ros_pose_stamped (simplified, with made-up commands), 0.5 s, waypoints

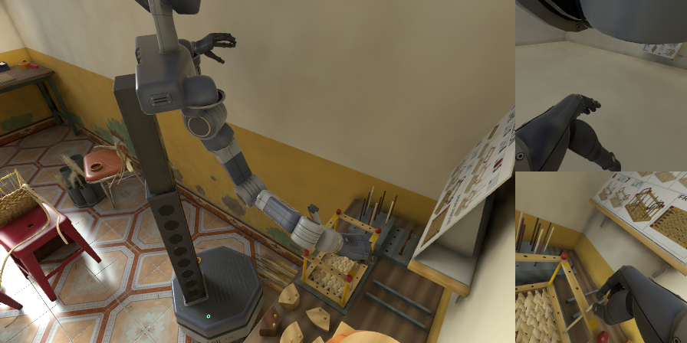R 423 -563 214, 31 -1 -95, 91 -28 30, 1, tips 15 34 124, 16 57 125, 6 43 76, -10 40 66, -21 39 60. L 280 317 601, 89 -2 -45, -35 58 -73, 96, tips 15 12 123, 21 -106 124, 4 -106 125, -13 -107 122, -28 -104 102. Base. Camera -6 -992 980, 23 76 -62, 95 -32 -5
right_pose: {position: {x: 0.4235, y: -0.5634, z: 0.2140}, orientation: {x: 0.791, y: 0.592, z: 0.122, w: 0.096}}
right_gripper: {position: 0.0010}
right_thumb: {thumb_x: 0.0148, thumb_y: 0.0340, thumb_z: 0.1241}
right_index: {index_x: 0.0160, index_y: 0.0567, index_z: 0.1250}
right_middle: {middle_x: 0.0063, middle_y: 0.0432, middle_z: 0.0756}
right_ring: {ring_x: -0.0097, ring_y: 0.0401, ring_z: 0.0663}
right_little: {little_x: -0.0215, little_y: 0.0389, little_z: 0.0597}
left_pose: {position: {x: 0.2798, y: 0.3168, z: 0.6007}, orientation: {x: -0.382, y: 0.760, z: -0.248, w: 0.464}}
left_gripper: {position: 0.0960}
left_thumb: {thumb_x: 0.0150, thumb_y: 0.0120, thumb_z: 0.1231}
left_index: {index_x: 0.0211, index_y: -0.1057, index_z: 0.1242}
left_middle: {middle_x: 0.0040, middle_y: -0.1062, middle_z: 0.1253}
left_ring: {ring_x: -0.0125, ring_y: -0.1069, ring_z: 0.1215}
left_little: {little_x: -0.0281, little_y: -0.1044, little_z: 0.1022}
base: {forward: 0.0000, left: 0.0000, turn_left: 0.000}

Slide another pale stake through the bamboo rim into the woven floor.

right_pose: {position: {x: 0.4240, y: -0.5630, z: 0.2219}, orientation: {x: 0.791, y: 0.592, z: 0.122, w: 0.096}}
right_gripper: {position: 0.0000}
right_thumb: {thumb_x: 0.0159, thumb_y: 0.0410, thumb_z: 0.1229}
right_index: {index_x: 0.0171, index_y: 0.0505, index_z: 0.1237}
right_middle: {middle_x: 0.0063, middle_y: 0.0439, middle_z: 0.0726}
right_ring: {ring_x: -0.0097, ring_y: 0.0406, ring_z: 0.0644}
right_little: {little_x: -0.0211, little_y: 0.0395, little_z: 0.0580}
left_pose: {position: {x: 0.2797, y: 0.3166, z: 0.6008}, orientation: {x: -0.383, y: 0.759, z: -0.248, w: 0.464}}
base: {forward: 0.0000, left: -0.0001, turn_left: 0.000}
